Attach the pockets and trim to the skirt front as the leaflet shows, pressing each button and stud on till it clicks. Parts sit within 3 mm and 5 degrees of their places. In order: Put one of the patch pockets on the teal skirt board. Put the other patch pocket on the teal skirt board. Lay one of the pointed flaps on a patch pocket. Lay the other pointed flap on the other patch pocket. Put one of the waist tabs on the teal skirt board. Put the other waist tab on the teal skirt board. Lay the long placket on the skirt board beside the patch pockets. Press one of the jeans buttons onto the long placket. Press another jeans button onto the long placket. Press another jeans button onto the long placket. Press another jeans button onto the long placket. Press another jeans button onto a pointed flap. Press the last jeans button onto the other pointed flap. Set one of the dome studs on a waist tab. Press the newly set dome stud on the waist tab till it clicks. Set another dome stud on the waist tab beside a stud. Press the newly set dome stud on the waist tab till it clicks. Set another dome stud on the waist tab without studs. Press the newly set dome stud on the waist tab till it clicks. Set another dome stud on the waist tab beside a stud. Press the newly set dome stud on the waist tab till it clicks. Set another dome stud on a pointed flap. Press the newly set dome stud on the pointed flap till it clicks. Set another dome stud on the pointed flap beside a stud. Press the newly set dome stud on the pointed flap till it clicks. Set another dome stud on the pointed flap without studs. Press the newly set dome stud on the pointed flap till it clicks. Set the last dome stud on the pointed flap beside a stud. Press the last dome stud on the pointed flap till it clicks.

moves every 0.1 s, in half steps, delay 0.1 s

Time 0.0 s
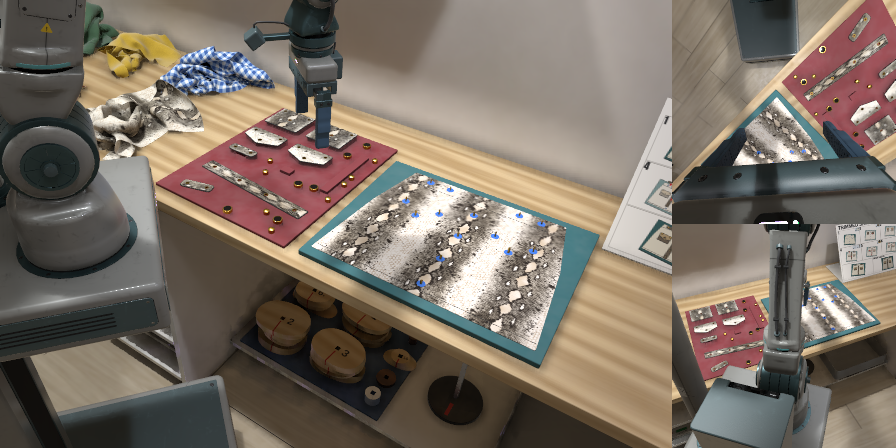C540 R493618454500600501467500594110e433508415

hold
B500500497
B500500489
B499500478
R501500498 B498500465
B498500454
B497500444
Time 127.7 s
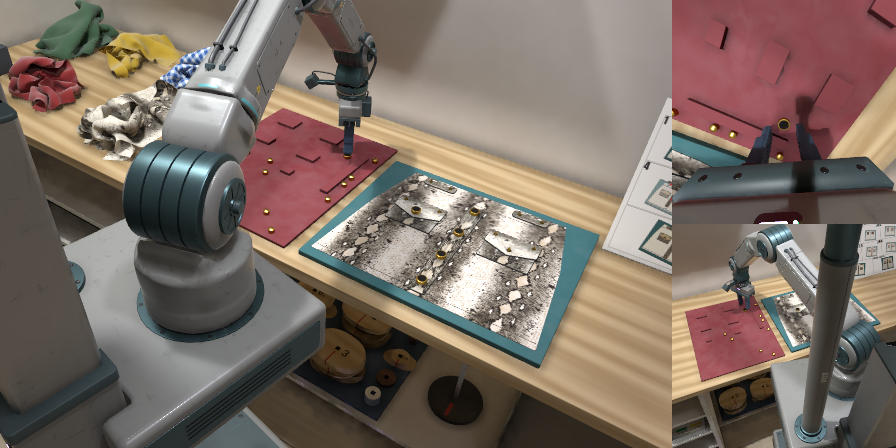C540 R510672529499600501504499600034e486562462

R500522500
R500512500
hold
hold
R500500500500500500466
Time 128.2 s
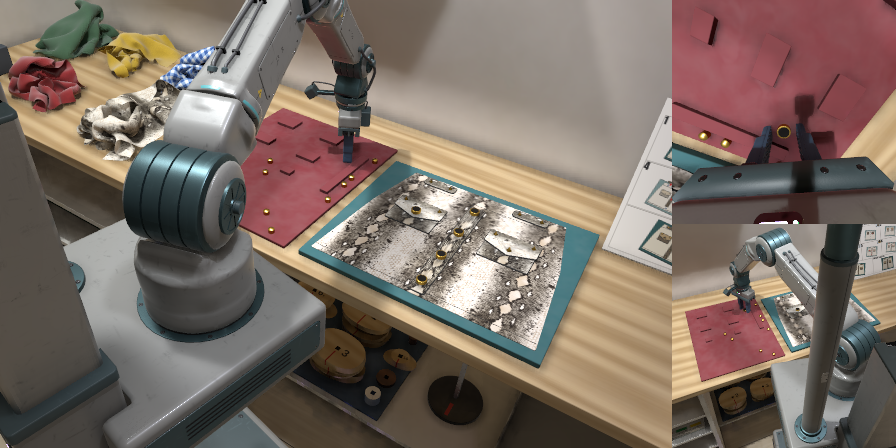C540 R510677529499600501504499600034e486565463

hold
hold
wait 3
R505476496
R510454490500498500500
R531440469500490500500
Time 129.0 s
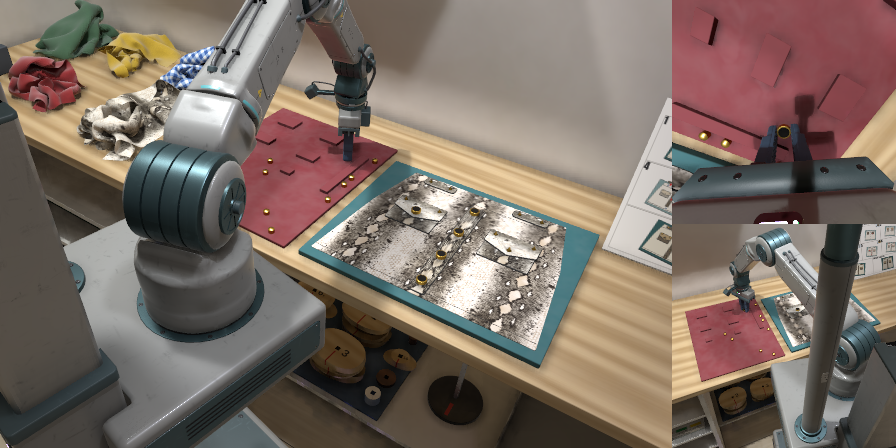C540 R510676529499600501504499600019e486564463

R549446445499482502500
R568458428499474502500
R575470420500470500500
R578482418500466500500
R578486418498466499500
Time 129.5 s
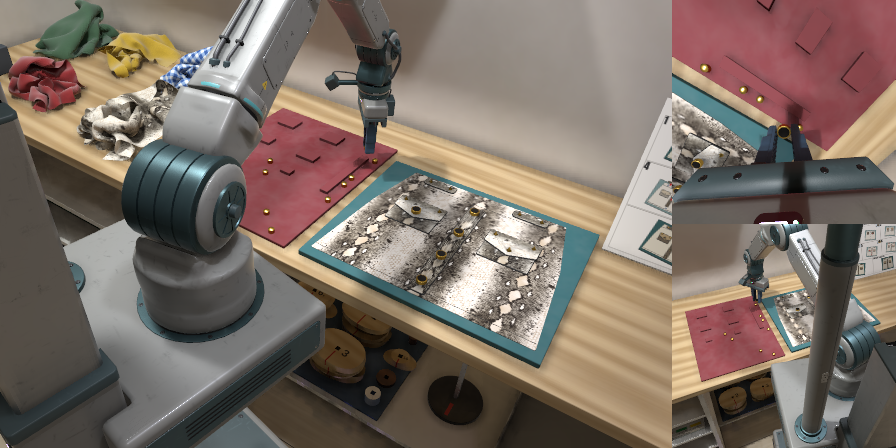C540 R523664516499600502487498599019e494551453

R578492418499466502500
R578494418499464502500
R579498416500464500500
R579498416498464499500
R578500418500464500500
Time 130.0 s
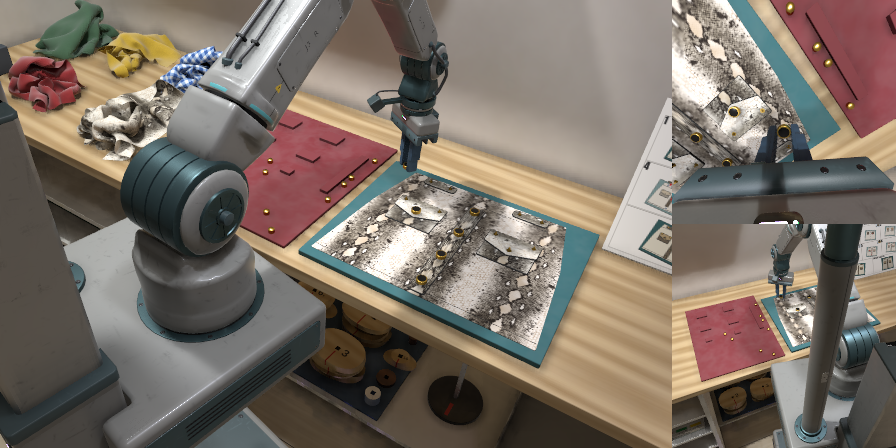C540 R543662495499600501457498590019e507545440

R578502418500464500500
R579504416500464500500
R578504418500464500500
R578506418500466500500
R578508418500468500500
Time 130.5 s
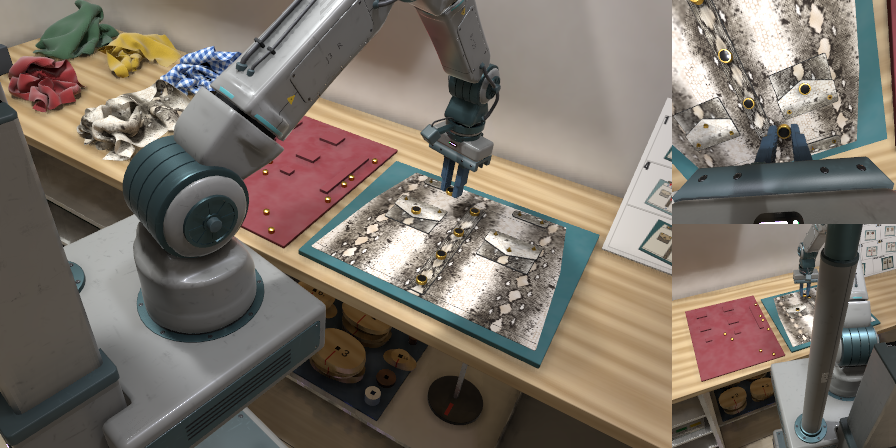C540 R563662475499600501431498573019e521544426

R575510420500470500500
R572510426501472498500e547516441
R561510436501482498500
R550508448
R533506466
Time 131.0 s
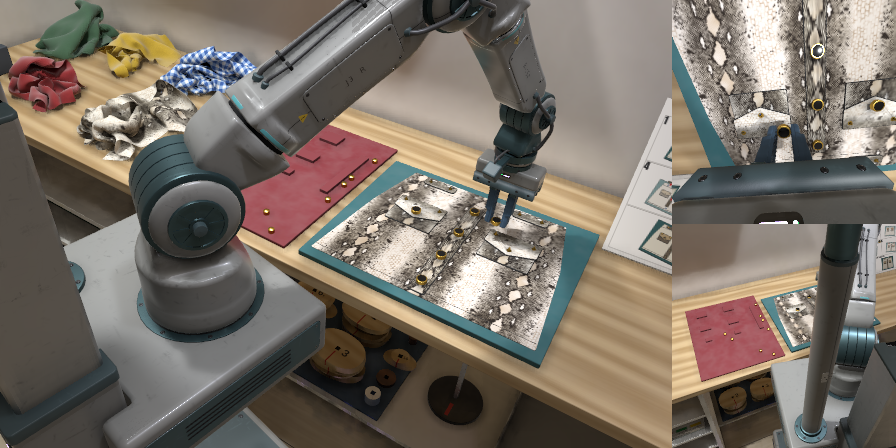C540 R581665455500600502416499554019e532547412

R522504478498500499500
hold
hold
hold
R500500500
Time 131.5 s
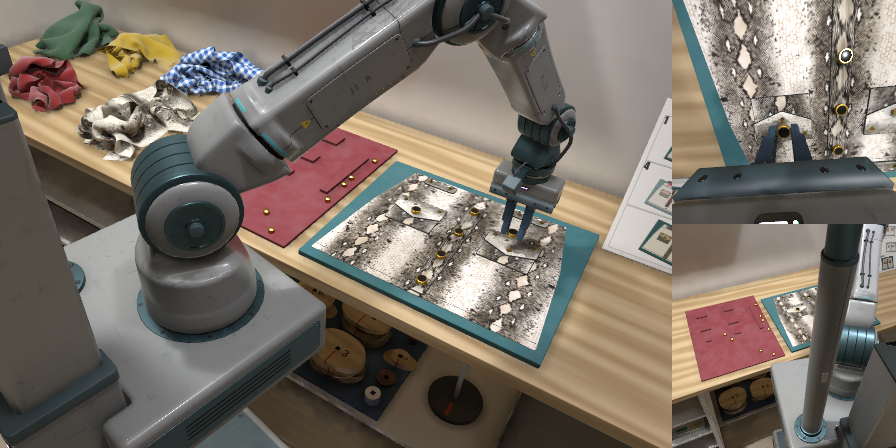C540 R586666450500600501416499554019e534548409

hold
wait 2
R502514497
R501528494
R501534494
R501528498
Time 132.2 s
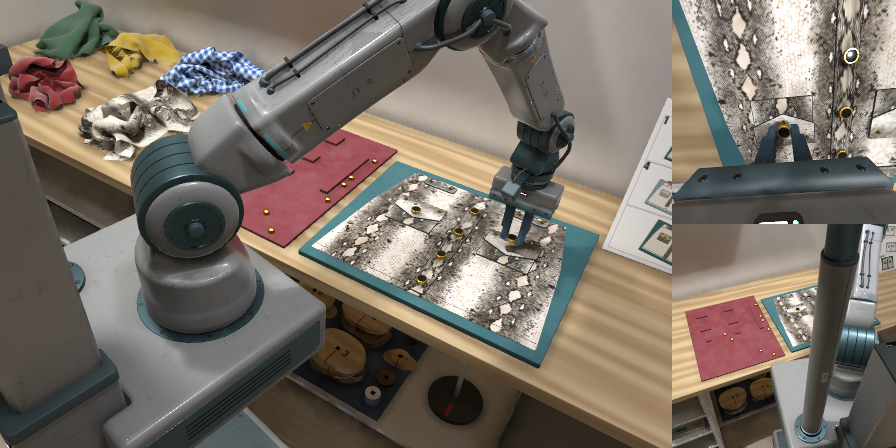C540 R587669449500600501416499554019e535550410

R500522500
R500516500
R500508500
R500504500
hold
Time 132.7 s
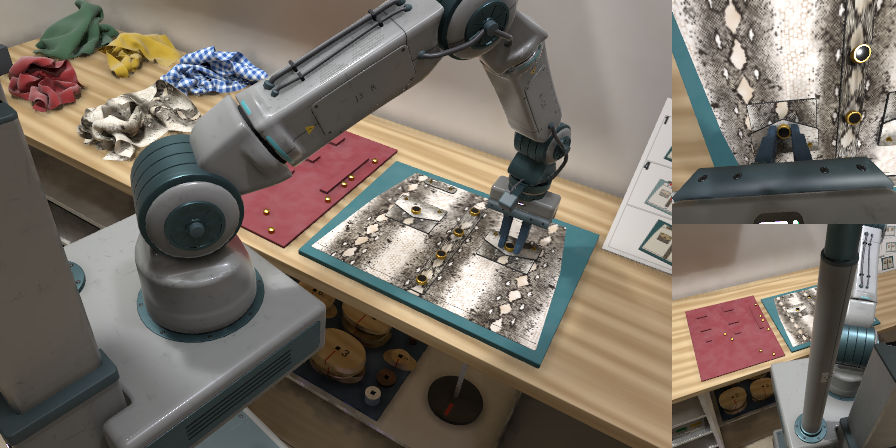C540 R587674449500600501416500554019e537553411

hold
R500504500
R500508500
R500512500
R500514500
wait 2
R498504499
R498498499
